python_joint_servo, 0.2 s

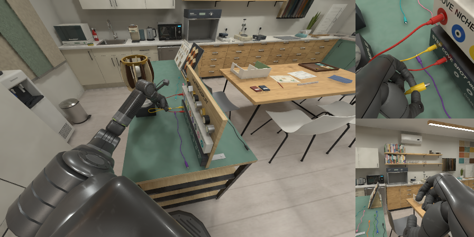R joints 23 46 37 117 98 -75 22, 384 -332 453, 38 79 -49, 78 1 62, 15, tips 17 25 107, 17 68 108, 6 43 75, -10 40 66, -22 39 60. L joints 24 46 2 93 49 -86 50, 496 425 129, 6 -50 -86, -77 -58 28, 0, tips 18 -35 106, 19 -56 108, 6 -46 62, -10 -43 55, -22 -42 50. Torso joints 372. Base. Head 35 44. Camera 59 47 609, 59 41 -69, 57 -82 0
right.servo_j([0.408, 0.806, 0.640, 2.048, 1.711, -1.313, 0.381])
right.gripper.move(0.015)
right.move_thumb(0.017, 0.025, 0.107)
right.move_index(0.017, 0.068, 0.108)
right.move_middle(0.006, 0.043, 0.075)
right.move_ring(-0.010, 0.040, 0.066)
right.move_little(-0.022, 0.039, 0.060)
left.servo_j([0.411, 0.809, 0.041, 1.625, 0.861, -1.506, 0.872])
left.gripper.move(0.000)
left.move_thumb(0.018, -0.035, 0.106)
left.move_index(0.019, -0.056, 0.108)
left.move_middle(0.006, -0.046, 0.062)
left.move_ring(-0.010, -0.043, 0.055)
left.move_little(-0.022, -0.042, 0.050)
torso.move(0.372)
base.move(0.000, 0.000, 0.000)
head.move(0.608, 0.761)

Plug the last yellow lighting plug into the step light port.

right.move_index(0.017, 0.069, 0.108)
right.move_middle(0.006, 0.044, 0.075)
right.move_ring(-0.010, 0.040, 0.067)
right.move_little(-0.021, 0.039, 0.059)
left.servo_j([0.643, 0.751, -0.091, 1.552, 0.816, -1.689, 1.026])
left.move_thumb(0.021, -0.059, 0.089)
left.move_index(0.025, -0.032, 0.090)
left.move_middle(0.006, -0.045, 0.062)
left.move_ring(-0.011, -0.044, 0.055)
left.move_little(-0.022, -0.042, 0.051)
head.move(0.607, 0.759)
